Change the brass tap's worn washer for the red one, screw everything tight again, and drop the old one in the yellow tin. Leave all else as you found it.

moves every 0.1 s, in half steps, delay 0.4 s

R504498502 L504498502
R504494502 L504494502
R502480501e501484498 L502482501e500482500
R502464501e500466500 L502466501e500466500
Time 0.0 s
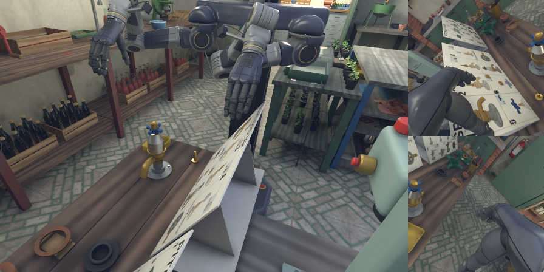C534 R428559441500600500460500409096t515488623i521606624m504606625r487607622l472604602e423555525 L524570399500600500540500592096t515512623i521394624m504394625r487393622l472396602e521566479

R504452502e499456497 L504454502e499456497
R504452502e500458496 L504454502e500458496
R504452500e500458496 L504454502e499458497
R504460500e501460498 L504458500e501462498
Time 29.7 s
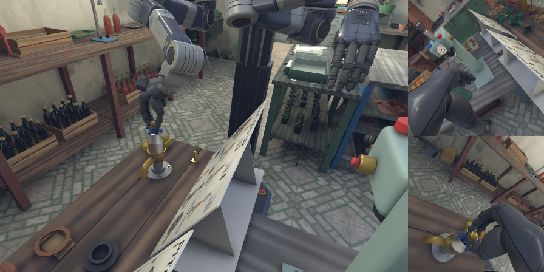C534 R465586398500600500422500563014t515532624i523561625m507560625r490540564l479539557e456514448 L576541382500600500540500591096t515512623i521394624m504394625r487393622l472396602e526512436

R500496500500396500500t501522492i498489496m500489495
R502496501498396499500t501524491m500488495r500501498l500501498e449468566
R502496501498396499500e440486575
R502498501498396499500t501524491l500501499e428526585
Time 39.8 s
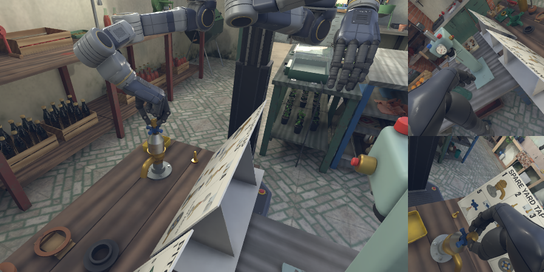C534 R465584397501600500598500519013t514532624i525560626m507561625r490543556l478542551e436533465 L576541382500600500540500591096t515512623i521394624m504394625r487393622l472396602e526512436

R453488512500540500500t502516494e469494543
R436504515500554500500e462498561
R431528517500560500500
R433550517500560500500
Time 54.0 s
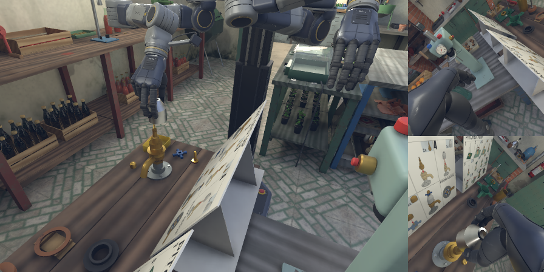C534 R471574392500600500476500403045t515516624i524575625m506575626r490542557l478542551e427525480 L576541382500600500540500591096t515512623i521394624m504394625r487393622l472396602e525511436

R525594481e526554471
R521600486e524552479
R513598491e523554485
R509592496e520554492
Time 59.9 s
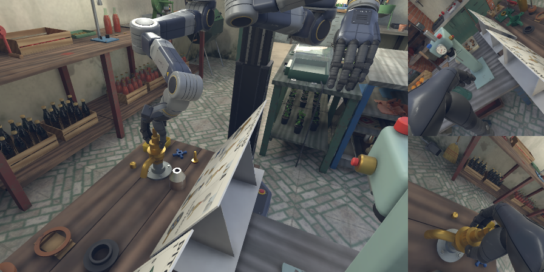C534 R465603398500600500420500560034t515521625i524571626m506571626r490540566l479539559e454536448 L576541382500600500540500591096t515512623i521394624m504394625r487393622l472396602e526512436

R499498502500422500500
R500498500498402499500t501538484m501479492r500500497l500500498e451464534
R499496497498396499500t496538485m501481493l500500498
R500496496500394500500i497477493r500501497l500500498e445462551
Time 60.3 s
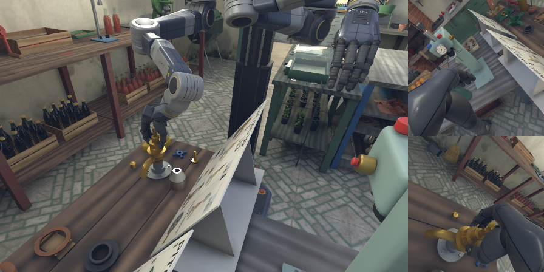C534 R465603398500600500418500557030t516524624i524570625m505570625r490540562l479539556e454537448 L576541382500600500540500591096t515512623i521394624m504394625r487393622l472396602e526512436

R501498498500394500500t496537485i497478493m500481492l500501498
R502498501498394499500t500535487i497482495m501482493e441466571
R501498503498396499500t501531489i497485495m501484493r499501498l500501499
R501498503498396499500t502528491i497487496m500485494l500501499e454472578
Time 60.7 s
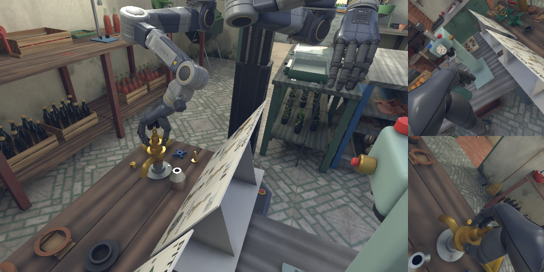C534 R465603398500600500401500488030t518524624i525569625m505568626r490540559l479540553e444530456 L576541382500600500540500591096t515512623i521394624m504394625r487393622l472396602e526512436

R503498504500398500500t502526493i497488497m499486495r499501499
R501498503500416500500t503525493r500502499l500501499e478472552
R501498503499436497500t503527491i497486496m500485494
R501498503499446497500t503530490i497485495m500484494e504458509
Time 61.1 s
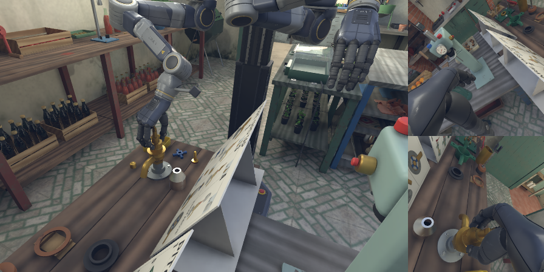C534 R465603397500600500440500420031t513523624i525568625m506569626r490541557l479541552e432523470 L576541382500600500540500591096t515512623i521394624m504394625r487393622l472396602e525511436

R501498503501450498500t503534488i497482495m500481493
R502498501500454500500t504538485i497480493m500479491
R500496500498458499500i497479493
R500496500498458499500i497480493e475574532
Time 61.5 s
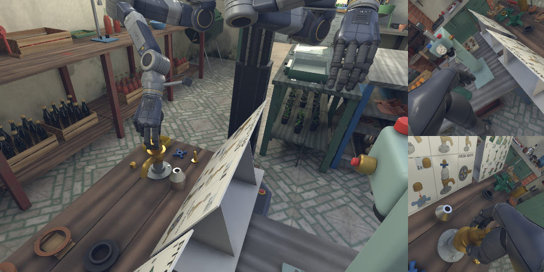C534 R465603398500600500496500400031t514523624i524569626m505570626r490543556l478542551e427516482 L576541382500600500540500591096t515512623i521394624m504394625r487393622l472396602e526512436

R502496501500456500500t504537485m500480492e475604532
R502496501500454500500t504536486i497481494m500481492e487604520
R503496499500442500500t504535487i497482494e503612508
R502494501499426502500t503534488m500482493e517610484
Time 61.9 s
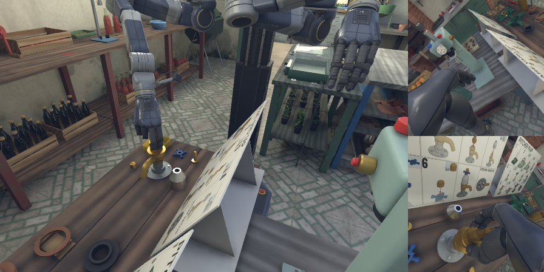C534 R465603398500600500530500405030t514523624i525568625m505569626r490543556l478542551e427513483 L576541382500600500540500591096t515512623i521394624m504394625r487393622l472396602e526512436

R502496501498414499500
R502496501498402499500t502532489i497483495m500484494
R502496501499396502500t502531489i497484495e545498406
R502496501499396502500t502530490
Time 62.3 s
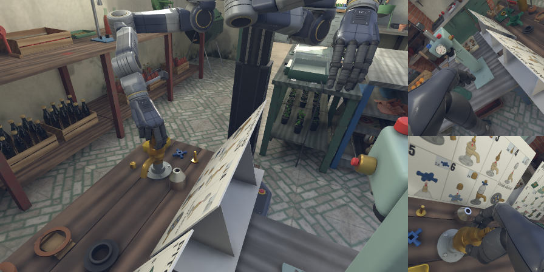C534 R465603398500600501571501430031t515523624i525568625m506569626r490543556l478542551e425542488 L576541382500600500540500591096t515512623i521394624m504394625r487393622l472396602e526512436

R502496501499416502500
R502496501500456500500
hold
hold
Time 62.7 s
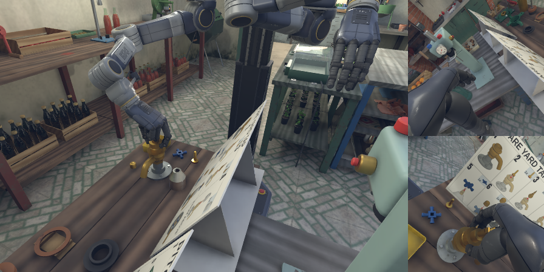C534 R465603398500600500599500488031t515523624i525569625m506569626r490543556l478542551e431545476 L576541382500600500540500591096t515512623i521394624m504394625r487393622l472396602e525511436

Rt502531489
R502496501501498503500t501518496i498491498m500491497
R502496501499496502500t500502500i500499500m500499500
R502496501500498500500t500499500i500501500m500501500
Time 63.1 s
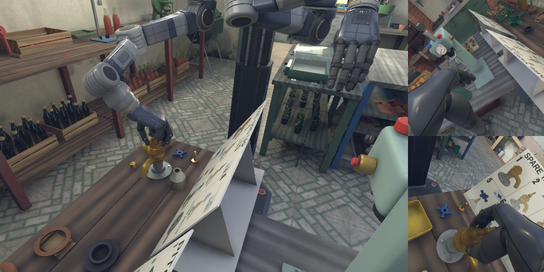C534 R465603398501600500599499517031t515523624i525569625m506569626r490543556l478542551e438544465 L576541382500600500540500591096t515512623i521394624m504394625r487393622l472396602e525511436

R502496501500506500500t500498500i500502500m500503500
R502498501500530500500t500497500i500503500m500503500e481500524
R501500503500568500500t499494499i500507499m500506499r500499502l500499501
R500498504500594500500i499507499r500498504l500498504e448510584
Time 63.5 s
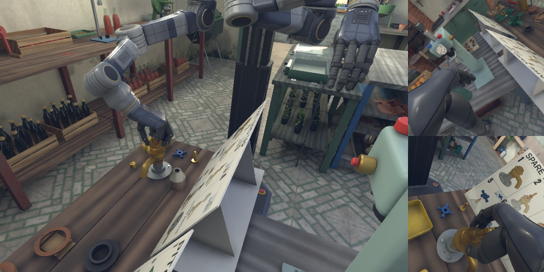C534 R465603398500600500598500518034t516521625i525570626m506570626r490543556l478542551e438544464 L576541382500600500540500591096t515512623i521394624m504394625r487393622l472396602e525511436

R501496503500602500500t500498500i499504500r500497505l501497504
R503498504500598500500i499500500m501501500r500499506l501499505
R504498502498586499500e473468553
R503498499498576499500t500501500r500500504l500500502
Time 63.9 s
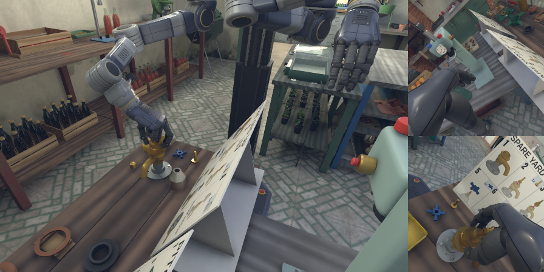C534 R465603397500600500597500474045t515516624i525576625m506576625r490542557l478541552e430545477 L576541382500600500540500591096t515512623i521394624m504394625r487393622l472396602e526511436

R502500501500568500500l500500502e486442518
R504500502500562500500r500500502
R504498502500558500500r500500502l500500502e501434485
R505498503500556500500
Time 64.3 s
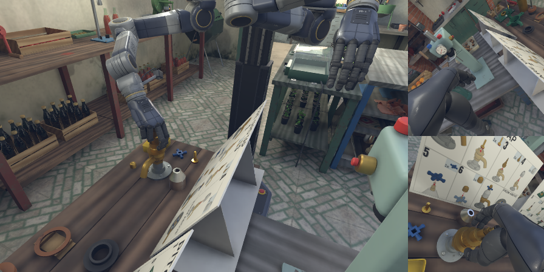C534 R464603398499600500565501424046t515516624i524577625m506577625r490541563l479540557e425541488 L576541382500600500540500591096t515512623i521394624m504394625r487393622l472396602e526512436

R503500504500558500500e508474479
R504500502500562500500l501500501
R502498501500564500500
R503496499500574500500
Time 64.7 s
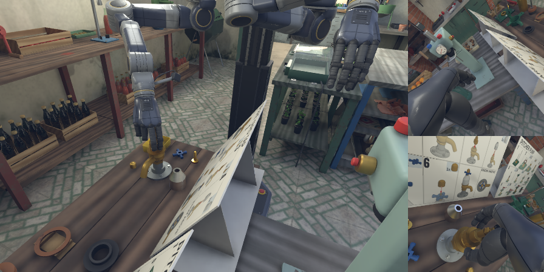C534 R465603398499600500519501402045t515517624i524577625m507577625r490540566l478539559e424525488 L576541382500600500540500591096t515512623i521394624m504394625r487393622l472396602e525511436

R503500499500590500500
R503500499500600500500e540526422
R502500501500604500500
R502500501502604501500e558528417
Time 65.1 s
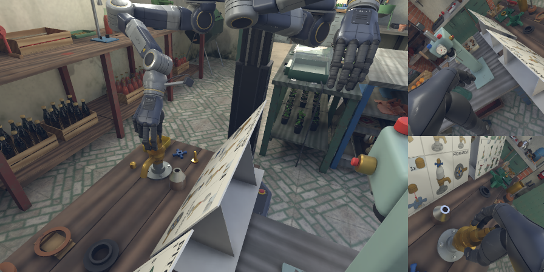C534 R465603398500600500469500405045t515517624i524577625m507577625r490540566l479539560e426528482 L576541382500600500540500591096t515512623i521394624m504394625r487393622l472396602e526512436

R501502503504604502500
R501500503502604501500e568534429
R503502504502604501500e564524440
R504500504503604499500e566504441
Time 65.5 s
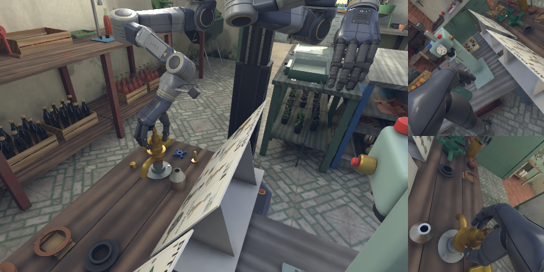C534 R465603397501600499412500453045t515517624i524577625m507577625r490540566l479539560e435535466 L576541382500600500540500591096t515512623i521394624m504394625r487393622l472396602e525512436

R504500504503604499500e562490449
R501498503502576501500
R501498503500532500500
hold
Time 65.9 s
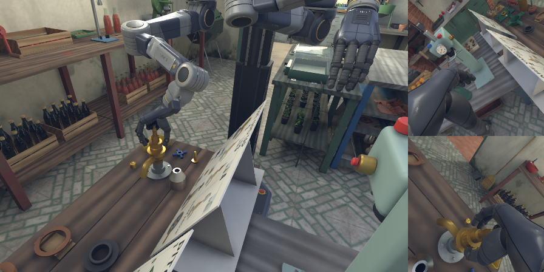C534 R465603397500600499402500520045t515517624i524577625m507577625r490540566l479539560e445539456 L576541382500600500540500591096t515512623i521394624m504394625r487393622l472396602e525512436

R500498504500500500500
Rt500501500m500499500
R502500501t500509500i500491500m500491500
Rt500504500i499499500m500498500r500500499
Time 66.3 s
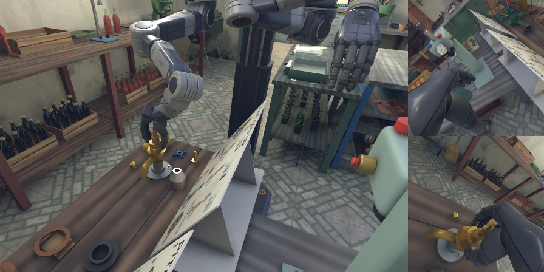C534 R465603397500600500420500560045t515517624i524577625m507577625r490540566l479539560e454539449 L576541382500600500540500591096t515512623i521394624m504394625r487393622l472396602e525512436

Rt500513498i499494499m499494498r500500498l500500498
Rt500503499i499498500m500497499r500500499l500500499
Rt501514497i499492499m500492498r500500498l500500498
Rt502523494i499488498m500488497r500500497l500500497
